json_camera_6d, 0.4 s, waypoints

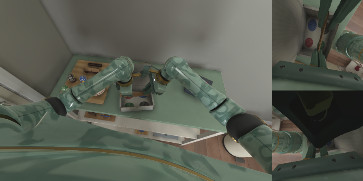R 49 5 615, -50 46 74, -8 -87 49, 14. L -38 17 624, 7 48 87, 8 87 -49, 2. Base. Head 15 60. Camera 665, 0 -50 -87
{"right": {"position": [0.049, 0.005, 0.615], "rotation": [-0.865, -0.188, -0.465, -0.077, -0.867, 0.493], "gripper": 0.014}, "left": {"position": [-0.038, 0.017, 0.624], "rotation": [0.994, -0.108, -0.024, 0.083, 0.870, -0.487], "gripper": 0.002}, "base": [0.000, 0.000, 0.000], "head": [0.260, 1.048]}

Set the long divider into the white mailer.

{"right": {"position": [0.044, 0.011, 0.625], "rotation": [-0.866, -0.187, -0.464, -0.073, -0.870, 0.488], "gripper": 0.014}, "left": {"position": [-0.038, 0.017, 0.623], "rotation": [0.993, -0.113, -0.022, 0.088, 0.869, -0.487], "gripper": 0.004}, "base": [0.000, 0.000, 0.000], "head": [0.260, 1.048]}
